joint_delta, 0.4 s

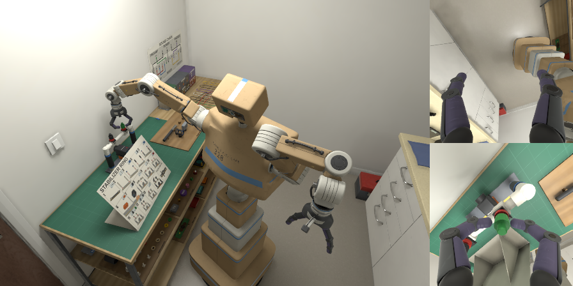R joints -34 132 -56 62 14 61 -34, 238 -742 216, -1 0 -100, -94 35 1, 29, tips 0 -23 130, 0 23 131. L joints 143 -13 81 114 84 55 -109, 223 453 385, 0 0 -100, 0 -100 0, 126, tips 0 75 146, 0 -74 147. Torso joints 525. Base. Camera 766 531 1164, -56 -52 -65, -69 72 1

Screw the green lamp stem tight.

R450494430452723490127500t500500500i500500500
